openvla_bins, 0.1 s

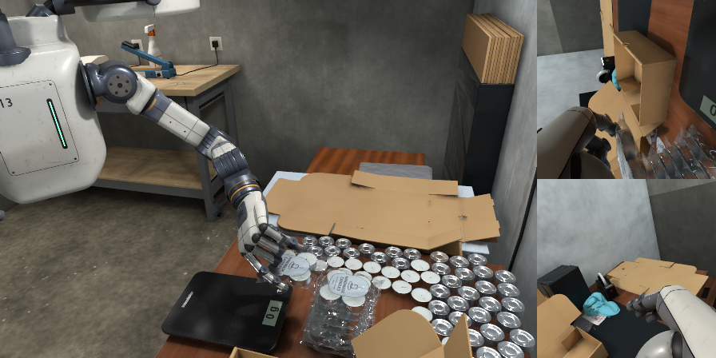R -357 70 446, 84 49 22, 1 40 -92, 96, tips 15 -12 123, 21 106 124, 4 106 125, -13 107 122, -28 104 102. L 38 149 660, 80 60 -2, 36 -45 82, 59, tips 15 3 124, 15 -96 125, 6 -45 62, -10 -43 56, -22 -42 51. Camera 570, -8 -89 -46

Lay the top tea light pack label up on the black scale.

128 128 128 128 128 128 255 128 128 128 128 128 128 128 128 128 128 128 128 128 128 128 112 132 134 128 126 127 116 128 128 128 128 128 128 128 128 128 128 128 128 128 128 128
